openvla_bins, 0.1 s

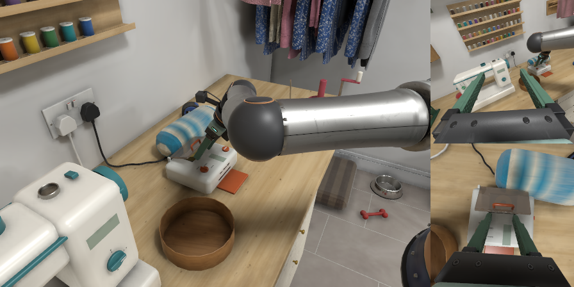R -33 19 844, -41 58 71, 52 -49 70, 47. L 76 133 188, -65 -36 67, 75 -23 61, 80. Camera 580, -3 -82 -57

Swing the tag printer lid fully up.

121 121 128 128 128 128 149 128 128 128 128 128 128 255
